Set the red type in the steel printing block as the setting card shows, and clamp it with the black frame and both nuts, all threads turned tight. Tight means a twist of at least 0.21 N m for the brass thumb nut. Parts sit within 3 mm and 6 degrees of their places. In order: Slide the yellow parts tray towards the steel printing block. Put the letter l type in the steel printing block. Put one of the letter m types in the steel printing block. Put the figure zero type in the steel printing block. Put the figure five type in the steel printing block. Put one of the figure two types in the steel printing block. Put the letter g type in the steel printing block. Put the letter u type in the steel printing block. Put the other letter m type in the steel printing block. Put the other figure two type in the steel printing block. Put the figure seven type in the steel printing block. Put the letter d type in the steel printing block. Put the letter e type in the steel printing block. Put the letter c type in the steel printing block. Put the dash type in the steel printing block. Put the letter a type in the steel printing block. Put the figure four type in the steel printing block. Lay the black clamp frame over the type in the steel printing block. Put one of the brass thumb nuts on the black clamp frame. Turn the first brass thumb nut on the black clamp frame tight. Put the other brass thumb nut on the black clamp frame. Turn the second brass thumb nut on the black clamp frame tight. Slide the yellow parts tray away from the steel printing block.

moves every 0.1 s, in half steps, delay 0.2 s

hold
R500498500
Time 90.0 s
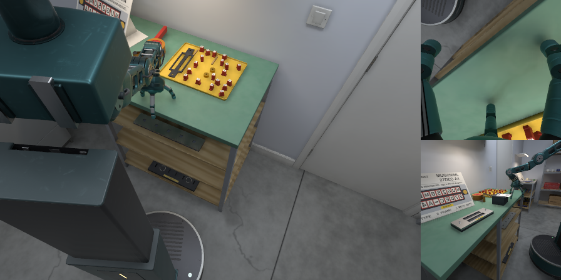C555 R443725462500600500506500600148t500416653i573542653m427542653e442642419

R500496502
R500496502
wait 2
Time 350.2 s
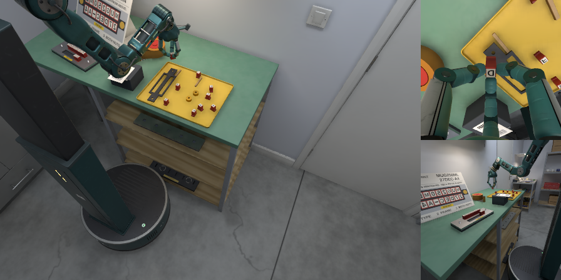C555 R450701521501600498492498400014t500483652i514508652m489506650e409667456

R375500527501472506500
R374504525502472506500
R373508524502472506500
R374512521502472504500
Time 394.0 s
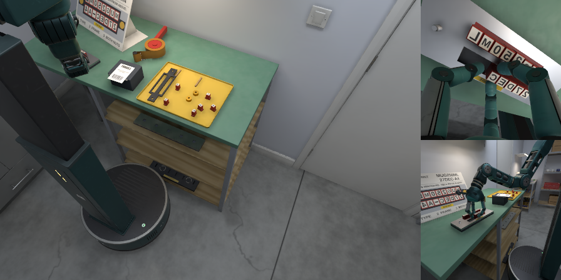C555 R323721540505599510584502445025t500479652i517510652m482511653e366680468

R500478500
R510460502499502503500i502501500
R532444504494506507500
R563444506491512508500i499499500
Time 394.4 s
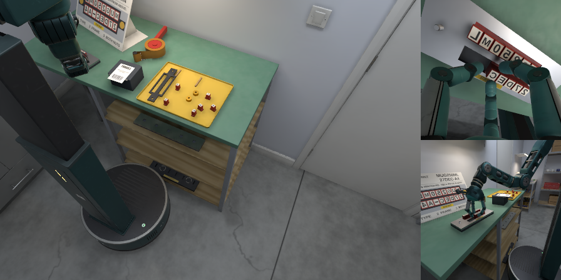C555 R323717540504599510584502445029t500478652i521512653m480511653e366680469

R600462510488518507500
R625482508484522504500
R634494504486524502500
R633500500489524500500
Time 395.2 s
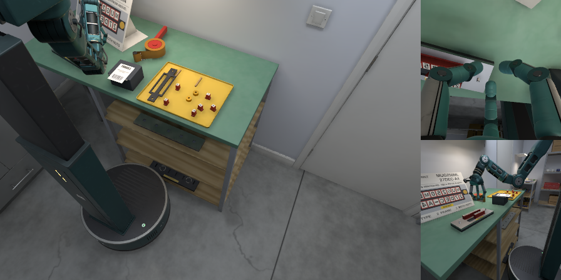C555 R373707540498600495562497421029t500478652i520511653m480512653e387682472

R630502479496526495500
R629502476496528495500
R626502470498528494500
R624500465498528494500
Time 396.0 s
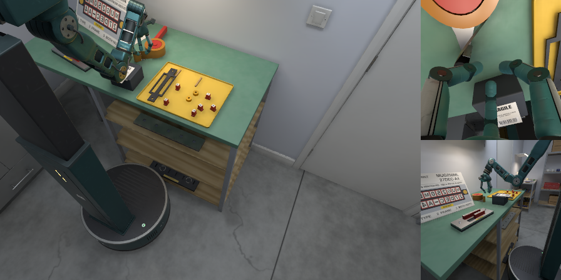C555 R429708527500600491523491403029t500478652i520511653m480512653e407683465

R617494444501530491500
R615494438501528491500
R613494434501526491500
R610492431502528490500
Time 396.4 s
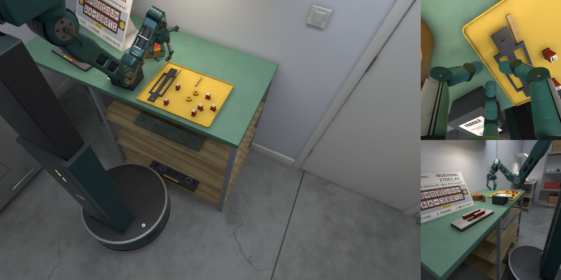C555 R456707514504600491501491400029t500478652i520511653m480512653e417683459

R606492427502528490500
R603492421502526490500
R602494418502526490500
R598498415502526490500
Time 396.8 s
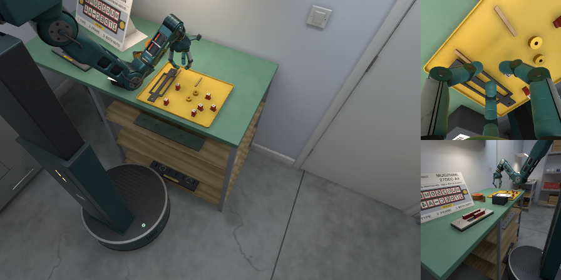C555 R477705500508599492482494402029t500478652i520511653m480512653e425681453

R593504413505524491500
R577516426506520493500
R549532451505512496500
R524534475502506499500
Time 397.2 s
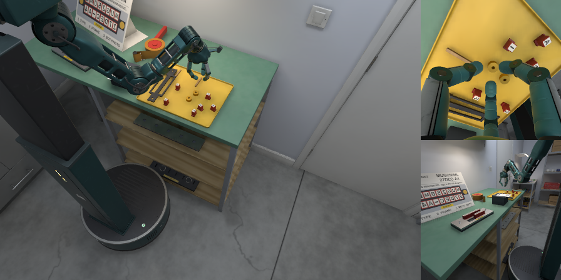C555 R498706481512599494464499407029t500478652i520511653m480512653e432680445

R505520491
hold
hold
hold
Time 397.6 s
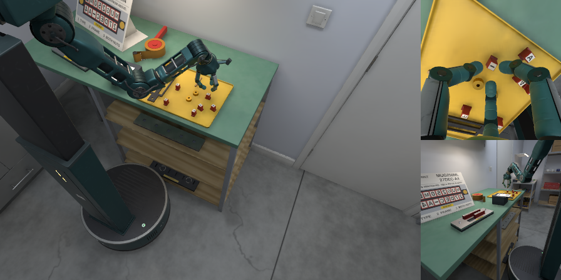C555 R503711476512599495460500408029t500478652i520511653m480512653e432680443

R500520500
R500540500499498498500
R500542500
R500534500
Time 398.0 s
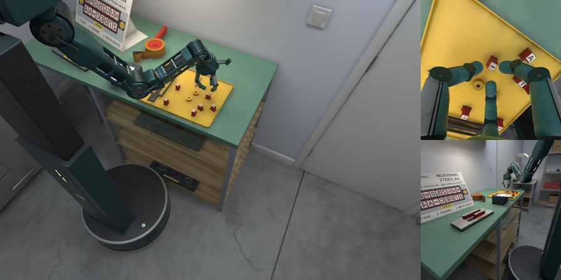C555 R503714476512599494460500408029t500478652i520511653m480512653e430681443

R498530501
R500524500
R500514500
hold
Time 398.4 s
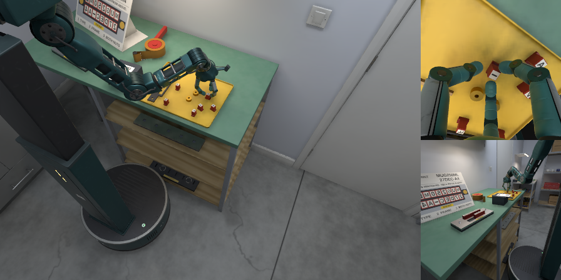C555 R503721476513599494461500408029t500478652i520511653m480512653e429683442

hold
hold
Rt500505500i495497500m505497500
Rt500510500m509495500
Rt500505500i495497500m505497500
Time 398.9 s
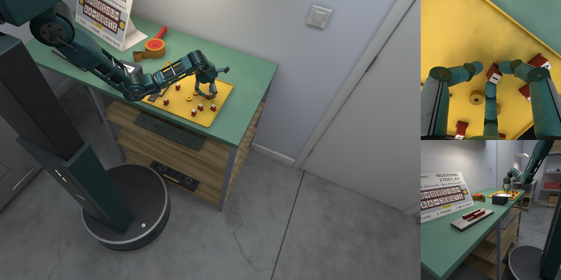C555 R503723476513599494461500408024t500480652i518510653m482510653e428683442

Rt500505500i499499500m501500500
Rt500501498i495497497m505497497
Rt500502498i494496496m506496496
Rm506496497
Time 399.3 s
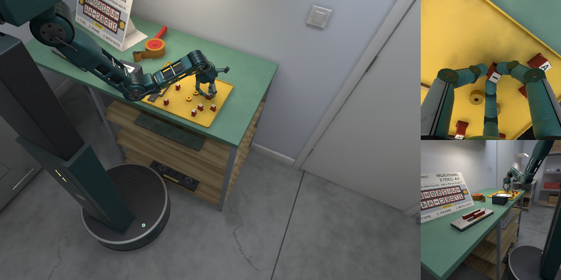C555 R503723476513599494461500408017t500486652i516509653m484509653e428683442

hold
Ri495497498
hold
hold
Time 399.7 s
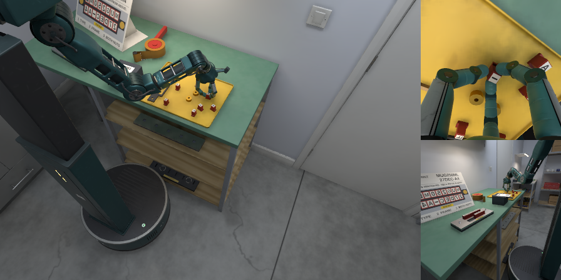C555 R503723476513599494461500408016t500487651i515509652m485509653e428683442

hold
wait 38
R500492500
R500478500
R495456504498498501500
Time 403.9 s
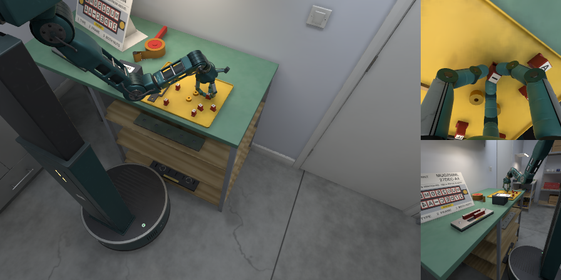C555 R503722476513599494461500408016t500487651i516509652m485509653e428683442

R483436512497496503500
R458436529492492508500
R427454553488484512500
R404472567487480516500
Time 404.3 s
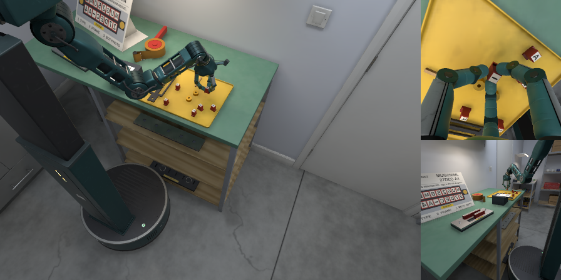C555 R498710479511599492464497407016t500487651i516509652m485509653e430681445

R395484571490478517500
R393490570489476515500
R391494566491476515500
R390496564493476514500
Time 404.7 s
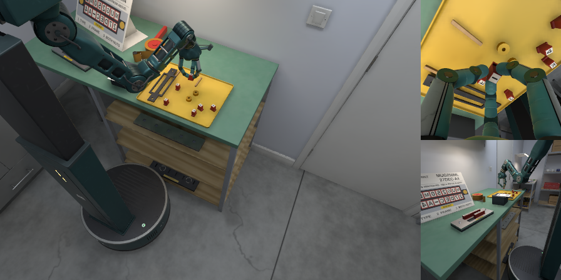C555 R476706494502599484481485403016t500487651i516509652m485509653e425681453

R390496562492474512500
R389498560492474512500
R386498559494474511500
R385496557497474508500
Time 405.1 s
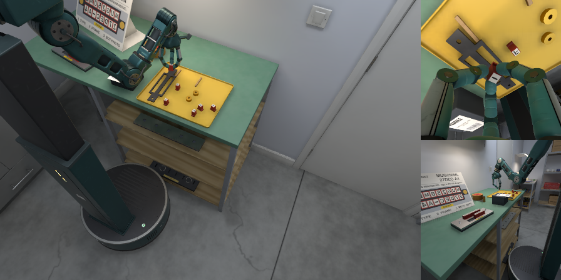C555 R452705507497598478501478402016t500487651i516509652m485509653e417682461

R386496553497474508500
R386498549497474508500
R383496547499474507500
R382496546502474506500
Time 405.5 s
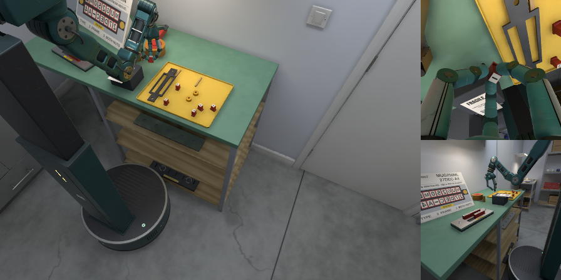C555 R426704519497597474522476406016t500487651i516509652m485509653e408681468

R381496542502474506500
R380494540504474505500
R380494536504474505500
R380496534506476504500
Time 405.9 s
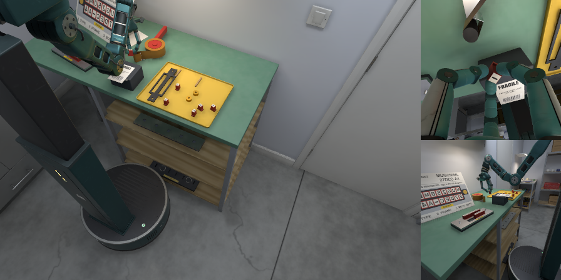C555 R396703529500597476544478413016t500487651i516509652m485509653e397680473

R379496532508476503500
R377494528509476505500
R376496526510478504500
R378498524512478503500
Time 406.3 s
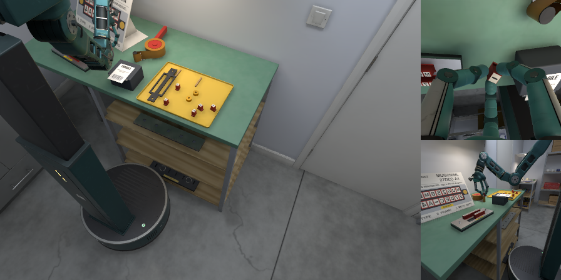C555 R373702536501598480558483421016t500487651i516509652m485509653e385678477

R376498520513478505500
R378500519515478505500
R377502518517480504500
R378510515518480501500
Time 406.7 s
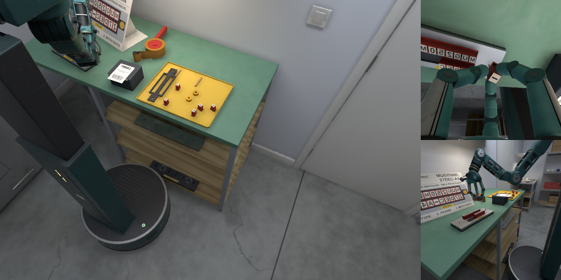C555 R345702541502599489571491430016t500487651i516509652m485509653e373675479

R380518514522480500500
R403528511521484498500
R440538506516490496500
R473534503509494496500
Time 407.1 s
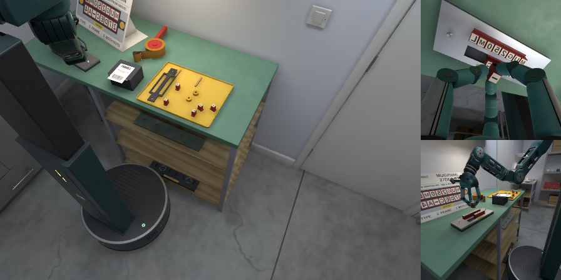C555 R318707544504600505581499441016t500487651i516509652m485509653e361672477

R494518501
hold
R503500501
hold
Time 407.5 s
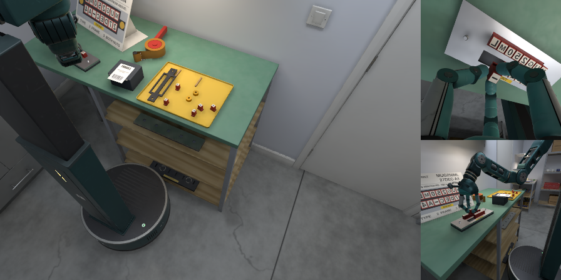C555 R316710544505600507582500443016t500487651i516509652m485509653e360673476

hold
hold
R510508493500498500500
R517518488499496498500
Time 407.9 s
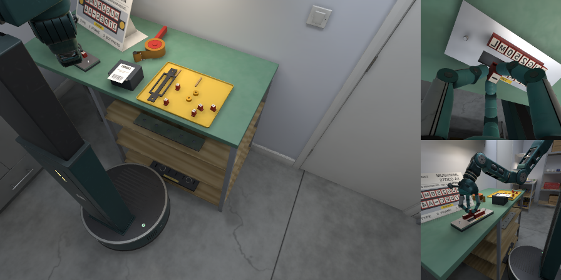C555 R316711544505600508582500443016t500487651i516509652m485509653e360673476

R513526490
R506528498
R500528500
R500526500
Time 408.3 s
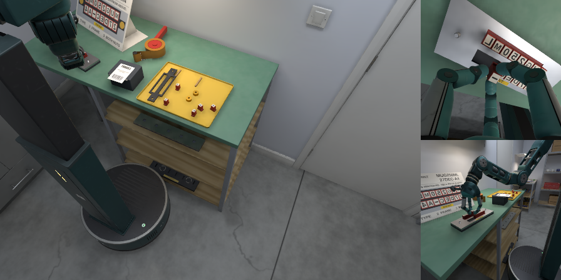C555 R319716543506600507583499444016t500487651i516509652m485509653e362675474

R500520500
R502512499
R503508497
R505504496
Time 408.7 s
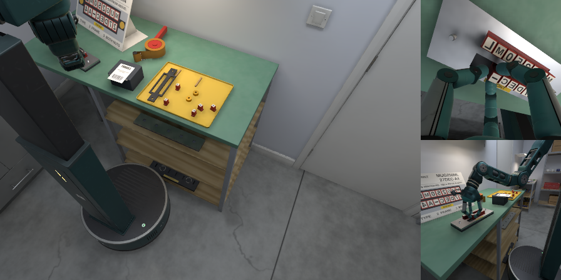C555 R319720543506600507583499444016t500487651i516509652m485509653e362676473

hold
hold
hold
hold
hold
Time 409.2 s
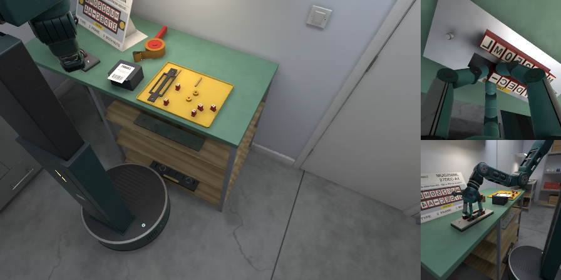C555 R319721542506600507583499444016t500487651i516509652m485509653e363677472

hold
Rt500498501i497498499m503498498
Rt500495501i500500499m500500499
R501500502t500493502i502501500m497501500
Rt500494501i502501500
Ri502501501m498501500
Ri502501501
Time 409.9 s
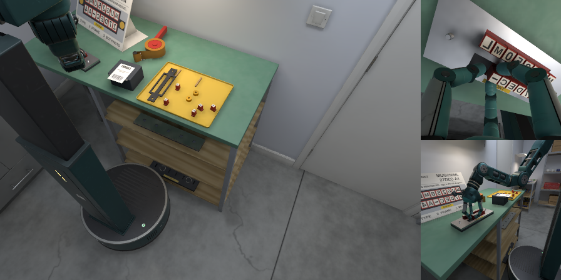C555 R319720542506600507583499444023t500480652i516509652m482510653e363677472

Ri503502501
hold
hold
R502486499t500498500i505503501m499501500
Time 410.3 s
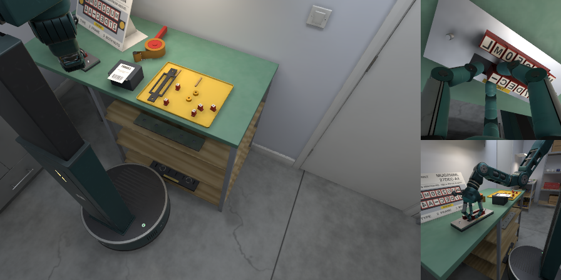C555 R319720542506600507583499444025t500479652i517510652m482511652e363677472

R504466498
R520446496499504507500i502501500
R543436488497510512500i499500500
R579446477492518512500
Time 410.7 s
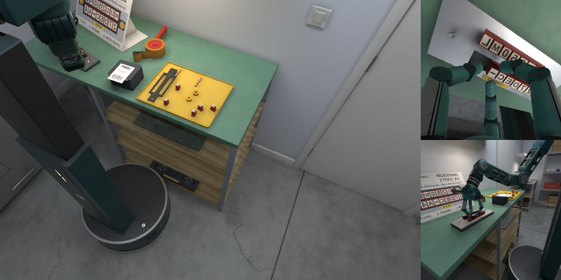C555 R321714542504600507582501443030t500477652i521512653m481511652e364677473

R609464471489522511500
R625478466488524507500
R626486464488524503500
R625492462489524500500
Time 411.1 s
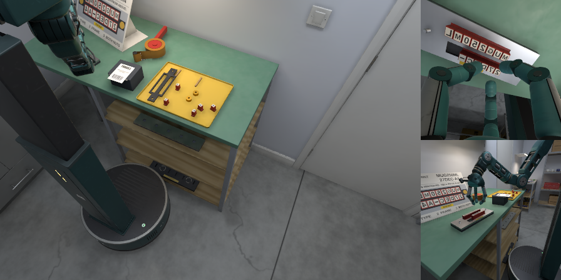C555 R342705536496600501572504431029t500477652i520512653m481511653e375682469

R625494462490526498500
R625496462490528498500
R626496459492528497500
R625498458491530495500
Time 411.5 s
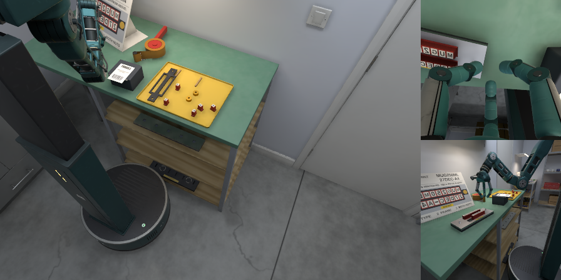C555 R370703528495600496557499418029t500477652i520512653m481511653e386686464

R625500456491532493500
R624500454493532494500
R623498452495532493500
R622498450495534493500
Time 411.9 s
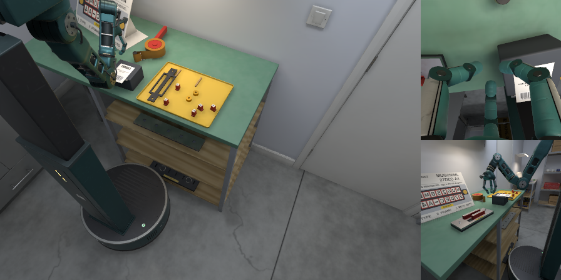C555 R397702518497600492537494407029t500477652i520512653m481511653e395688458

R622498450494536492500
R621500448496536491500
R619500447497534493500
R620498445499534492500
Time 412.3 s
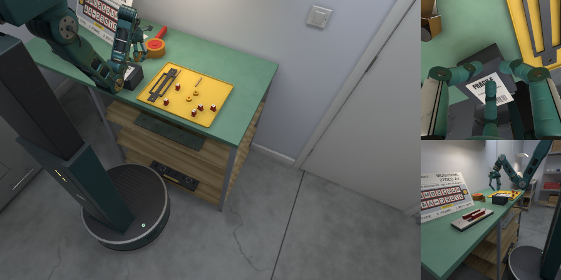C555 R424702507499600490511490401029t500477652i520512653m481511653e403688454

R619498443498536490500
R618498441500536489500
R618498439500534489500
R616498435500532489500
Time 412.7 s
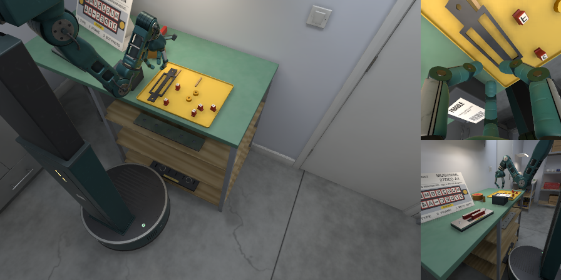C555 R449701494501599490484490402029t500477652i520512653m481511653e411688450

R616500435500532489500
R615502434500530489500
R614502432502528488500
R613504433502528488500
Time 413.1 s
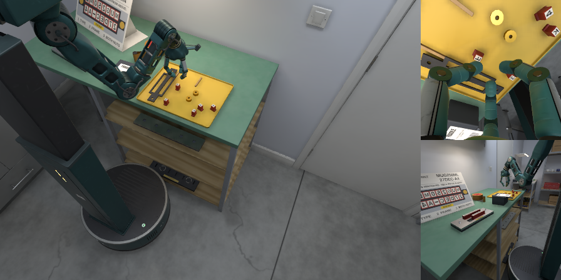C555 R475701480505599489460492409029t500477652i520512653m481511653e421685446

R612508431502528488500
R610516431502526490500
R603526435503524492500
R574538453505518496500
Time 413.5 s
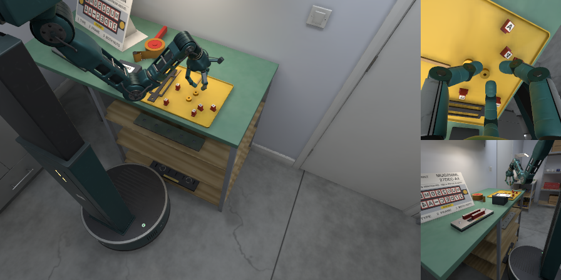C555 R502704464510599490440498420029t500477652i520512653m480511653e430682441

R539544475
R516530491499502498500
R504512498499502498500
hold
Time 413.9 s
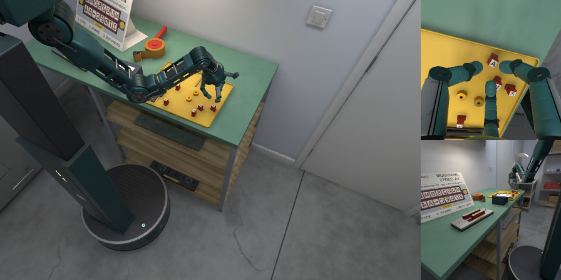C555 R510711458510599491435499424029t500477652i520512653m480511653e433680437

hold
R501520497
R500540496
R498542496
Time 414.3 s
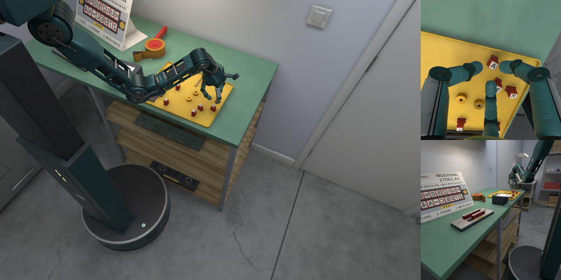C555 R510712458510599491435500424029t500477652i520512653m480511653e433681437

R500536500
R500530500
R500524500
R500514500
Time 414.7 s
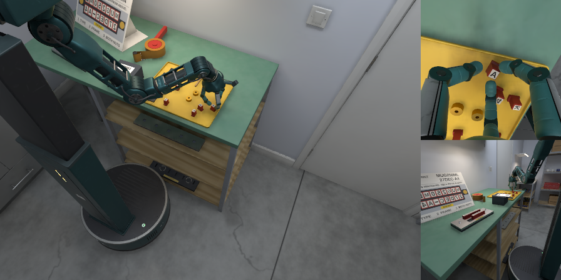C555 R510721458510599491435500424029t500477652i520512653m480511653e430682437

hold
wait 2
Rt500505500i495497500m505497500
Rt500511500m509495500
Rt500505500i495497499m505497500
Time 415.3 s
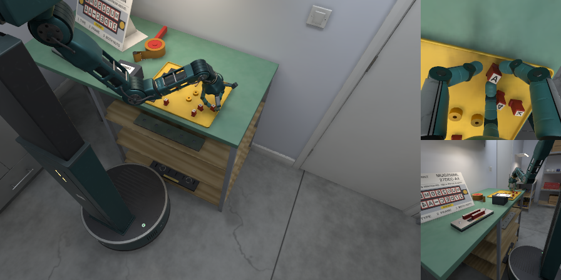C555 R510722458510599491435500424027t500478652i519511653m481511653e430683436

Rt500505500i498499499m501500499
Rt500501499i495497498m505497498
Rt500503498i493496497m507496497
hold
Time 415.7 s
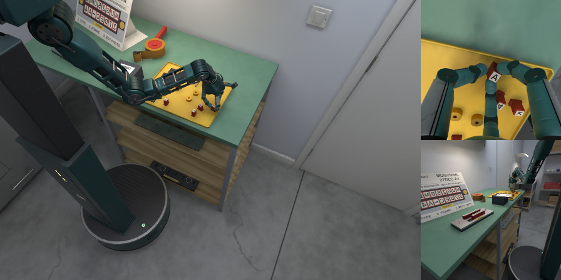C555 R510722458510599491435500424018t500486652i517510653m484509653e430683436

hold
hold
hold
hold
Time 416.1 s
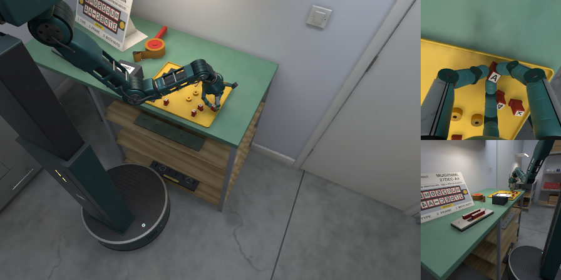C555 R510722458510599491435500424015t500488650i516509653m485509653e430683436

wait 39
R500492500
R500478500
R493456505500498500500
R482434514496494500500
R460434534493488503500
R430450560492480508500
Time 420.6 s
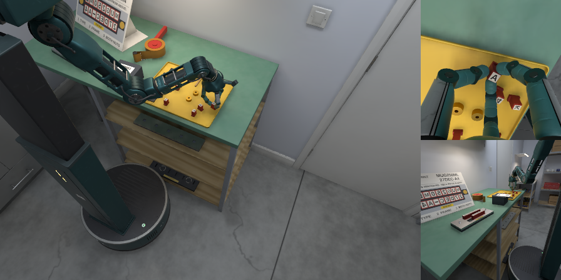C555 R508716459511599491436500423015t500488650i516509653m485508653e431682438

R408468576491474510500
R400478582492472512500
R397484581494472511500
R397490579496472510500
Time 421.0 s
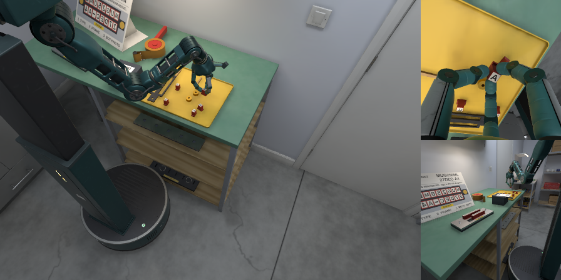C555 R490705474507599486452491413015t500488650i516509653m485508653e427683445

R398492576496472510500
R395494575497470512500
R392496574498468510500
R391496570498468510500
